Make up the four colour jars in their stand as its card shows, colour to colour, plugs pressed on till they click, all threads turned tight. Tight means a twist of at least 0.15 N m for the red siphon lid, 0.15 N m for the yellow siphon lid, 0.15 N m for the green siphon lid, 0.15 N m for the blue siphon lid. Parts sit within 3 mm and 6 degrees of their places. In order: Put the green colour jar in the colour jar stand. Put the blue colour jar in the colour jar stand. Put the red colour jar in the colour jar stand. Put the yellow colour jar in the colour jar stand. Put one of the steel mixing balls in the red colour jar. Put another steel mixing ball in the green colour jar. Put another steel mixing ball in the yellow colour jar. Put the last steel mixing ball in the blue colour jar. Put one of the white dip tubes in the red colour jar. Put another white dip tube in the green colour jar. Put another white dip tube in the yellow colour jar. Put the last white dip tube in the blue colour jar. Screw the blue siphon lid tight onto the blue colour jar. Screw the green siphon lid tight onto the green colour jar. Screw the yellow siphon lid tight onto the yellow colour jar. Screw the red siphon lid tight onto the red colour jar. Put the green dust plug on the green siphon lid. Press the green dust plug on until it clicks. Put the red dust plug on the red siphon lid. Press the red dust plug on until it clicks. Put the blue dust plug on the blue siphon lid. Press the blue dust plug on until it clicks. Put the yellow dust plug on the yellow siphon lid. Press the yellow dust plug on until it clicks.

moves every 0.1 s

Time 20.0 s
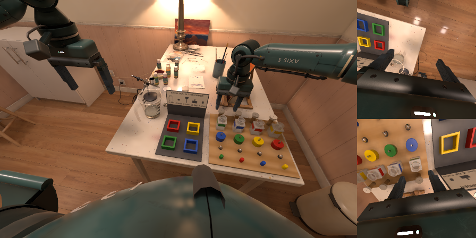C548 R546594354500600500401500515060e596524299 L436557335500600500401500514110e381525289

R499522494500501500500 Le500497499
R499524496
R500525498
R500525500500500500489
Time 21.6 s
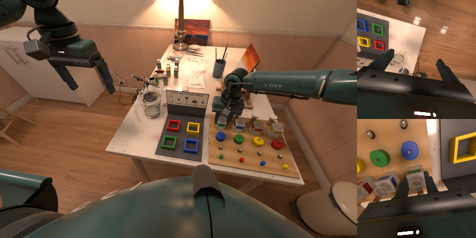C548 R546613352500600500401500516037e595533300 L436557335500600500401500514110e381524289

R500488500
R497478499
R491469496
R481464492
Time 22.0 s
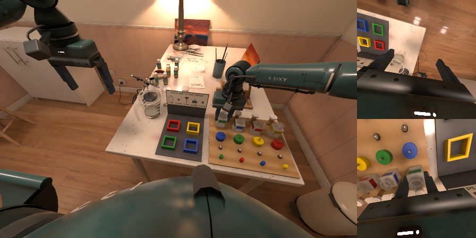C548 R545607352500600500401500516037e596529300 L436557335500600500401500514110e381524289

R470464488
R462471485e483480505
R456478483500500500500
R454486483
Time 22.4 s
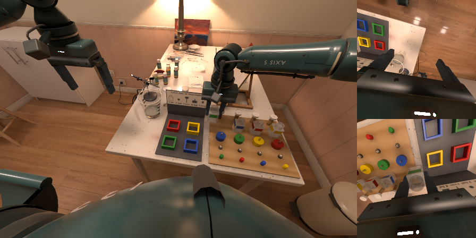C548 R532594346500600500401500516037e589521301 L436556335500600500401500514110e381524289

R453491483
R452497482500500500500
R452501481
R452508481
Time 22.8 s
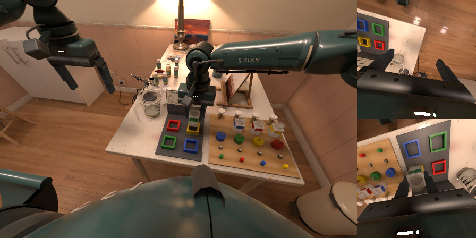C548 R510591337500600500401500516037e577519305 L436556335500600500401500514110e381524289

R454514483
R458521485e465508507
R464525487
R475524491
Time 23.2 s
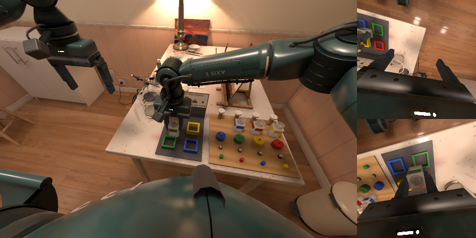C548 R493598330500600500401500516037e562522308 L436556335500600500401500514110e381524289

R485519495
R494511497
hold
hold
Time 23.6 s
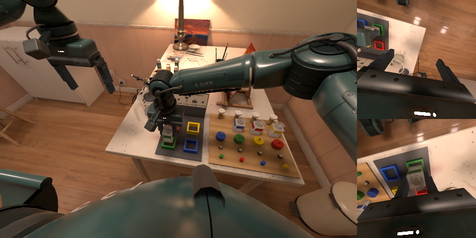C548 R489604328500600500401500516037e558526309 L436556335500600500401500514110e381524289

hold
R501506500
R501512499
R501515499
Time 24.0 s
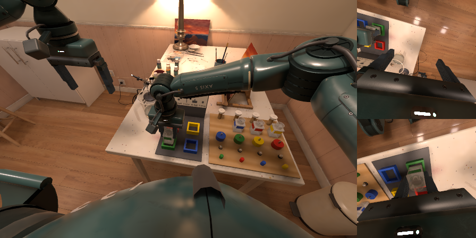C548 R489607328500600500401500516037e558527309 L436556335500600500401500514110e381524289

R500514499
R500514500
R500515501
R500510501500499500500 L500500500
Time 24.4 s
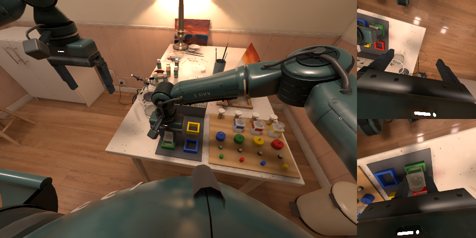C548 R489613328500600500401500516037e558530309 L436556335500600500401500514110e381524289

R500505501500499500513
R500502501501500500500
hold
hold
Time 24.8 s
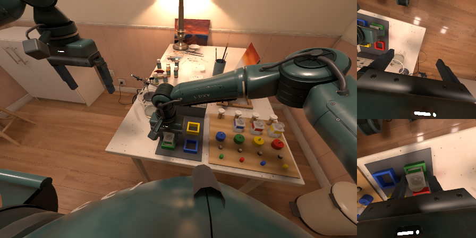C548 R489613328500600500401500516050e557531309 L436556335500600500401500514110e381524289

R500499499
R500493499
R500486500
R500480500
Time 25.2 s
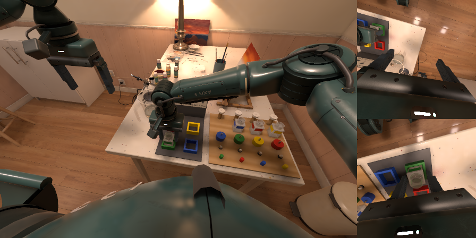C548 R489610328500600501401499515050e558529309 L436556335500600500401500514110e381524289

R501476499
R503469491
R507463484500500500510
R519463482
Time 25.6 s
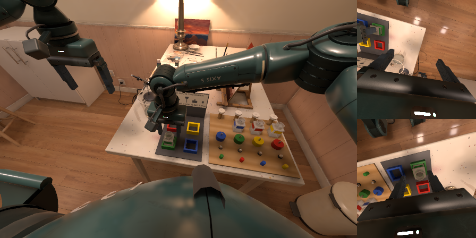C548 R491596324499600501401499515060e562522308 L436556335501600500401500514110e381524289

R533468486
R546479493e544483488
R553490500e548488485
R555499506
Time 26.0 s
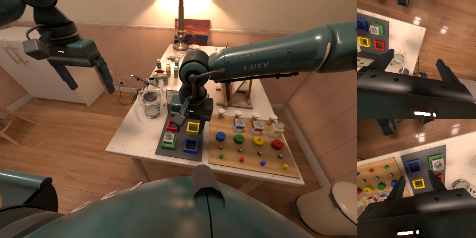C548 R510589322499600501401499516060e579515303 L436556335501600500401501514110e381524289

R555504510
R555508513
R554510516
R552512518
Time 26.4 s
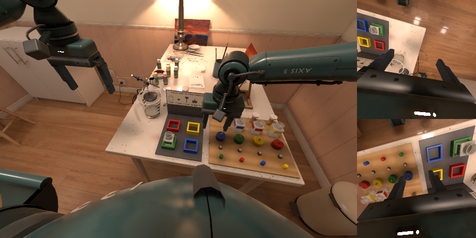C548 R533592329499600501401499516060e597517296 L436556335501600500401501514110e381524289

R551513520
R549514522e522509486
R548514525e517508488
R545513528e511510493
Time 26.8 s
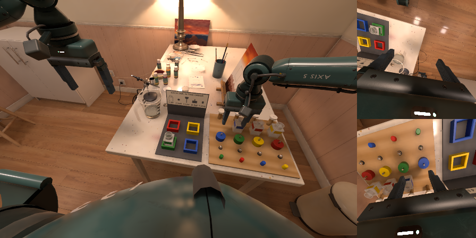C548 R551597337499600501401499515060e607522290 L436556335501600500401500514110e381524289

R541512529e507510496
R531508526
R520505520500500500500
R509502511
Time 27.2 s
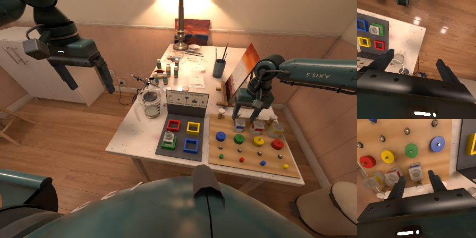C548 R565601349500600500401499515060e609525290 L436556335500600500401500514110e381524289

R503500504
hold
hold
R500511500500501500489
R500522501
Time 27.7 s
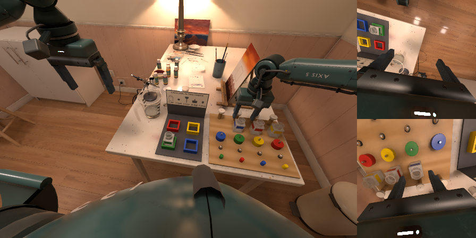C548 R565602349500600501401499516056e609526290 L436556335500600500401500514110e381524289

R500529500
R500527500
R500518500
R500509501
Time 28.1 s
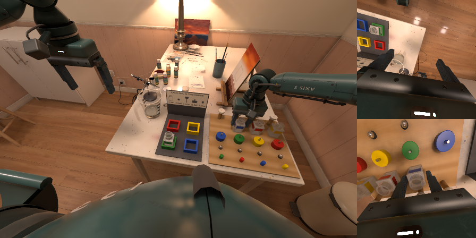C548 R565613349500600500401500516049e607531292 L436556335500600500401500514110e381524289

hold
hold
R500500500500500500484
hold
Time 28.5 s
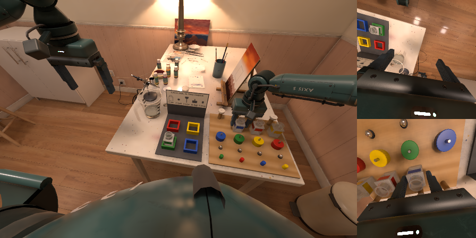C548 R565613349500600501401500516047e607532292 L436556335500600500401500514110e381524289

hold
hold
R500499499
R500495499
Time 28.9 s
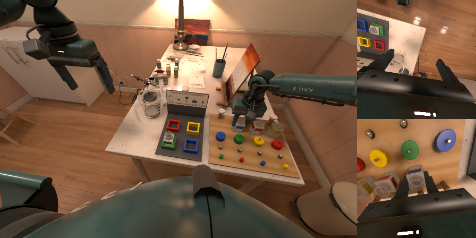C548 R565613349500600500401500516037e607532292 L436556335500600500401500514110e381524289

R499488500
R495475498
R489465495
R477461490
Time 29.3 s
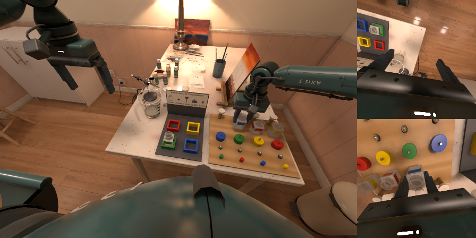C548 R563606348500600501401499516037e608527291 L436556335500600500401500514110e381524289

R465464485e491477503
R456473481
R451481479
R449490478
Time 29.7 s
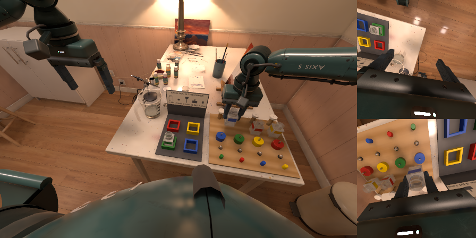C548 R546592340500600500401500516037e603520293 L436556335500600500401500514110e381524289

R448497478500499500500
R448506478
R448513478e468501518
R453521481e467504517
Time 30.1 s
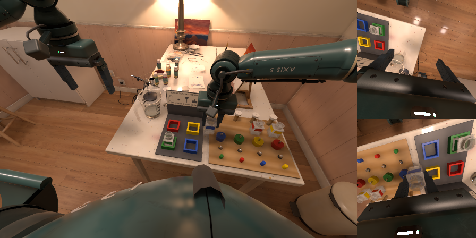C548 R525594331500600500401500516037e591519300 L436556335500600500401500514110e381524289

R459527483
R471527488
R483523493
R493513497
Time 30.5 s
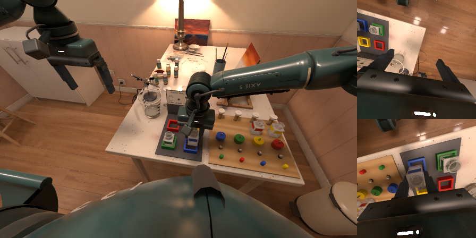C548 R512603325500600500401500516037e580523305 L436556335500600500401500514110e381524289

hold
hold
hold
hold
R500507500
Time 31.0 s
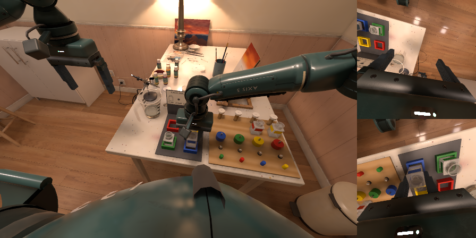C548 R511605325500600500401500516037e580524305 L436556335500600500401500514110e381524289

R499514500
R499519500
R500518500
R500512500
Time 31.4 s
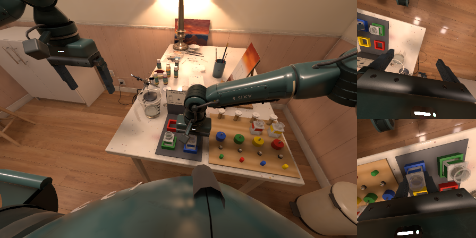C548 R511613324500600500401500515037e579528306 L436556335500600500401500514110e381524289

R500506500501500500513
hold
hold
hold
R500499500
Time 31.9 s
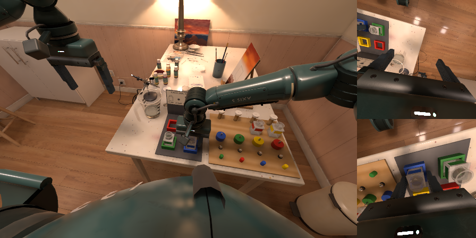C548 R511613324500600501401499515050e579528306 L436556335500600500401500514110e381524289

R500493500
R500486500
R500480500
R501476501
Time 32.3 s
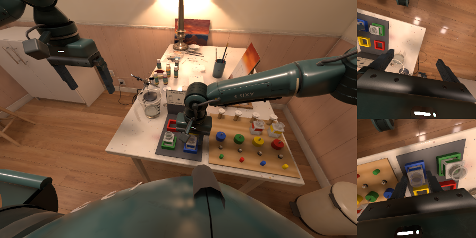C548 R511608325499600501401499515050e579526306 L436556335500600500401500514110e381524289

R505467501
R512460503500500500510
R526462506e524478486
R540470510e532483482
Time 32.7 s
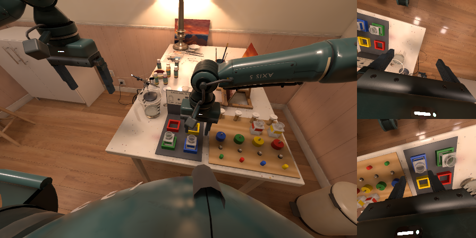C548 R516594326499600501401499516060e586518302 L436556335501600500401501514110e381524289

R550482513499500500500
R553492514
R555500515
R555505515
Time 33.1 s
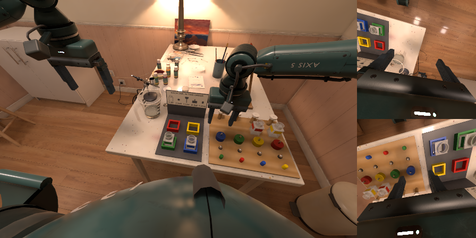C548 R538589332499600500401499515060e601517294 L436557335501600500401500514110e381524289

R555510515
R554512515e524508481
R554514515e520508483
R553514514e517509485
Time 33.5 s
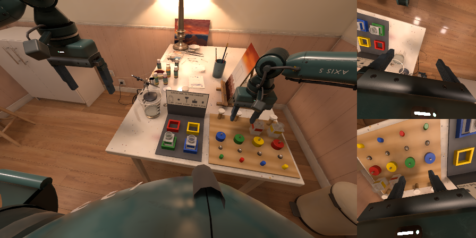C548 R560594339499600501401499515060e612521286 L436556335501600500401500514110e381524289

R552516514
R548516513500501500500
R539513510
R527509507
